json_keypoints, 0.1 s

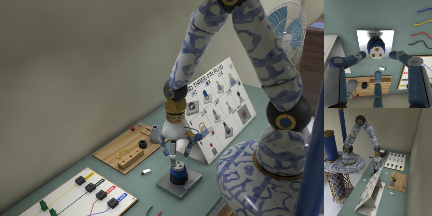R 376 103 119, 2 7 -100, 50 86 8, 60, tips 0 -40 146, 33 19 146, -32 19 146. Base. Camera -148 714 795, 58 -63 -51, -76 -64 -8
{"arm": {"points": [373.6, 93.6, 239.1, 356.2, 67.9, 116.4, 396.4, 137.2, 122.5], "thumb": [0.0, -39.6, 146.2], "index": [33.0, 18.8, 146.4], "middle": [-31.9, 18.5, 146.0]}, "base": [0.0, 0.0, 0.000]}

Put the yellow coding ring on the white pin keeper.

{"arm": {"points": [413.7, 93.6, 246.8, 405.1, 65.9, 121.8, 450.6, 143.3, 134.4], "thumb": [0.0, -43.9, 146.5], "index": [37.4, 21.3, 146.8], "middle": [-37.0, 21.4, 146.5]}, "base": [0.1, -0.1, 0.000]}
